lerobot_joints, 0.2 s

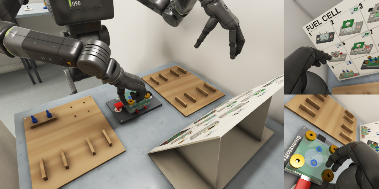R joints 75 26 -87 74 103 -54 -45, 519 -33 61, 0 0 -100, 12 99 0, 27, tips 15 26 124, 24 68 125, 6 68 125, -10 40 66, -22 39 60. L joints 66 23 -37 82 25 -100 44, 618 224 235, 0 0 -100, -94 -33 0, 96, tips 15 12 123, 21 -106 124, 4 -106 125, -13 -107 122, -28 -105 102. Torso joints 355. Base. Camera 889 -249 446, -63 45 -64, 56 83 3
{"right_j1.pos": 75.2, "right_j2.pos": 26.0, "right_j3.pos": -87.0, "right_j4.pos": 73.8, "right_j5.pos": 103.0, "right_j6.pos": -53.8, "right_j7.pos": -44.8, "right_grip.pos": 28, "right_thumb_x.pos": 15.1, "right_thumb_y.pos": 25.7, "right_thumb_z.pos": 124.5, "right_index_x.pos": 24.2, "right_index_y.pos": 68.3, "right_index_z.pos": 125.4, "right_middle_x.pos": 6.1, "right_middle_y.pos": 67.8, "right_middle_z.pos": 125.1, "right_ring_x.pos": -10.0, "right_ring_y.pos": 40.3, "right_ring_z.pos": 66.2, "right_little_x.pos": -21.7, "right_little_y.pos": 39.2, "right_little_z.pos": 59.7, "left_j1.pos": 66.2, "left_j2.pos": 23.4, "left_j3.pos": -36.9, "left_j4.pos": 81.6, "left_j5.pos": 25.4, "left_j6.pos": -100.2, "left_j7.pos": 43.9, "left_grip.pos": 100, "left_thumb_x.pos": 15.1, "left_thumb_y.pos": 12.0, "left_thumb_z.pos": 123.1, "left_index_x.pos": 21.4, "left_index_y.pos": -106.0, "left_index_z.pos": 124.1, "left_middle_x.pos": 3.9, "left_middle_y.pos": -106.1, "left_middle_z.pos": 124.9, "left_ring_x.pos": -13.1, "left_ring_y.pos": -107.1, "left_ring_z.pos": 121.6, "left_little_x.pos": -28.0, "left_little_y.pos": -104.5, "left_little_z.pos": 102.1, "t1.pos": 355.4, "forward.pos": 0.0, "left.pos": 0.0, "turn_left.pos": 0.0}

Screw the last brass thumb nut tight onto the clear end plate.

{"right_j1.pos": 72.3, "right_j2.pos": 16.9, "right_j3.pos": -77.8, "right_j4.pos": 56.5, "right_j5.pos": 108.0, "right_j6.pos": -75.4, "right_j7.pos": -77.1, "right_grip.pos": 29, "right_thumb_x.pos": 14.4, "right_thumb_y.pos": 25.1, "right_thumb_z.pos": 124.5, "right_index_x.pos": 24.2, "right_index_y.pos": 68.3, "right_index_z.pos": 125.4, "right_middle_x.pos": 6.2, "right_middle_y.pos": 67.9, "right_middle_z.pos": 125.1, "right_ring_x.pos": -10.0, "right_ring_y.pos": 40.3, "right_ring_z.pos": 66.3, "right_little_x.pos": -21.3, "right_little_y.pos": 39.3, "right_little_z.pos": 59.2, "left_j1.pos": 66.2, "left_j2.pos": 23.4, "left_j3.pos": -36.9, "left_j4.pos": 81.6, "left_j5.pos": 25.4, "left_j6.pos": -100.1, "left_j7.pos": 43.9, "left_grip.pos": 100, "left_thumb_x.pos": 15.2, "left_thumb_y.pos": 11.7, "left_thumb_z.pos": 123.2, "left_index_x.pos": 21.3, "left_index_y.pos": -106.0, "left_index_z.pos": 124.3, "left_middle_x.pos": 3.9, "left_middle_y.pos": -106.1, "left_middle_z.pos": 124.9, "left_ring_x.pos": -13.0, "left_ring_y.pos": -106.2, "left_ring_z.pos": 121.5, "left_little_x.pos": -28.2, "left_little_y.pos": -104.9, "left_little_z.pos": 102.1, "t1.pos": 355.8, "forward.pos": 0.1, "left.pos": 0.1, "turn_left.pos": 0.0}
